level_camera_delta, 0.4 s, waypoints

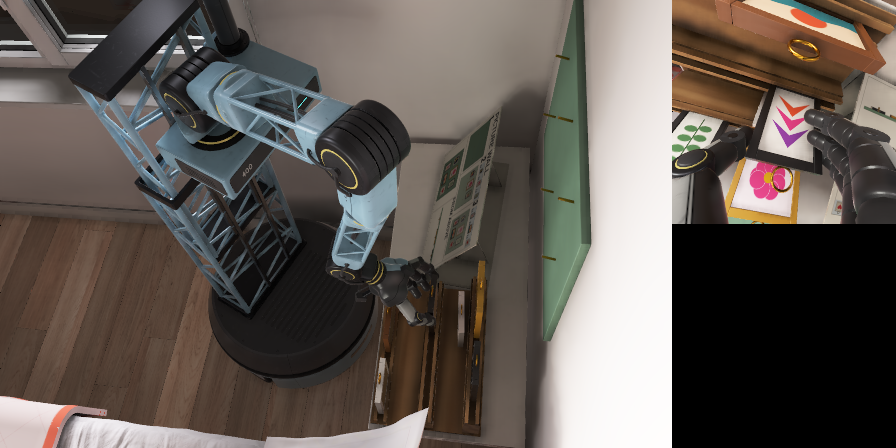R 6 1514 626, 60 80 -7, -6 13 99, 71, tips 0 -53 176, 30 34 177, 0 42 178, -30 61 178. Camera 1674, -12 86 49, 99 14 0

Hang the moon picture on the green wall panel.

R490500450500500500483t500524496i500495498m500485498r500473498
